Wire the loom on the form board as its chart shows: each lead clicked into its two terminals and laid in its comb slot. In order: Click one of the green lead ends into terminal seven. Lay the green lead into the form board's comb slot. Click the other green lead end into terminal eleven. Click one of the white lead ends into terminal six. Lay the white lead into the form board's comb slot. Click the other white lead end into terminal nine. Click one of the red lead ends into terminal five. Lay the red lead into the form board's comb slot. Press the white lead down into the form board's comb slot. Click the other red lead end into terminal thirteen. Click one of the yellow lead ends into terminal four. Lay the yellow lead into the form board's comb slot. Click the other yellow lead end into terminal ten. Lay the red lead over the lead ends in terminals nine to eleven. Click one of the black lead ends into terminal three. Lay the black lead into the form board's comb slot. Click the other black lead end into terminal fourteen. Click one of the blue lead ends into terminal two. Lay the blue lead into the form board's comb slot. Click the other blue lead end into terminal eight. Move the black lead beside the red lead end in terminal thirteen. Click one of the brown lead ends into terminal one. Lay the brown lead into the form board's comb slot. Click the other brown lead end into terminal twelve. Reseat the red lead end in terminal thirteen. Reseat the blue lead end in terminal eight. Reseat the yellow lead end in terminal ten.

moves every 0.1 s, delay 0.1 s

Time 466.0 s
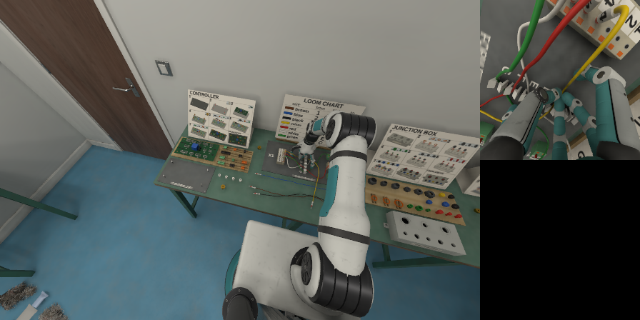C557 R601719401500600500559500581002t500491647i547485647m507507647r494506647l416473647e583587328

R492502499
R491502499
R491502499
R494502499
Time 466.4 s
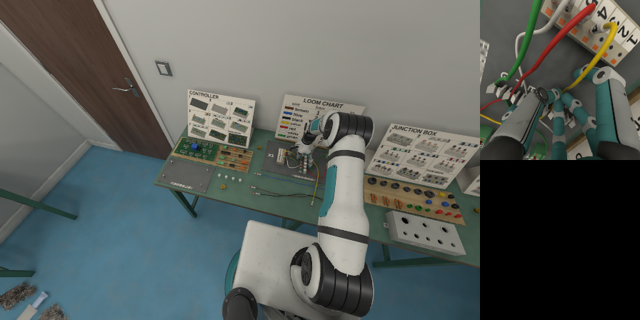C557 R598719401500600500559500581002t500492647i547485647m506507647r492506647l416473647e581587329

hold
hold
R500497498
R502492498500501501500
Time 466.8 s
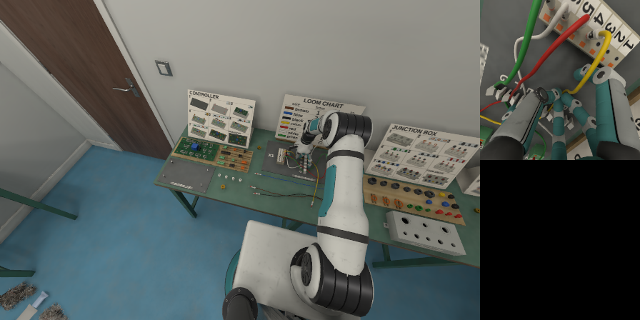C557 R598719401500600500559500581002t500492647i547485647m506507647r493506647l416473647e581586329

R503488498
R504484498
R504478499500501500500
R503471499
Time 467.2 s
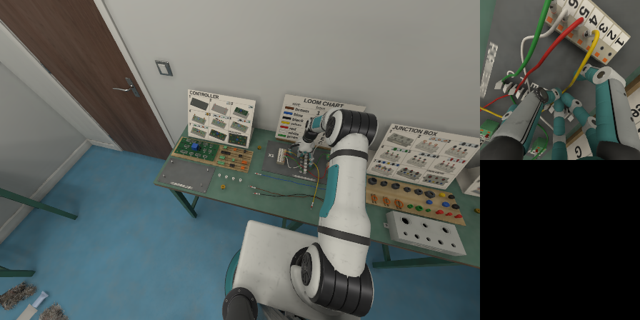C557 R599713401499600500560500580002t500492647i547485647m507507647r493506647l416473647e582582327

R503466499500501500500
R504465498500502500500
R505466496500505500500
R507469493499510500500
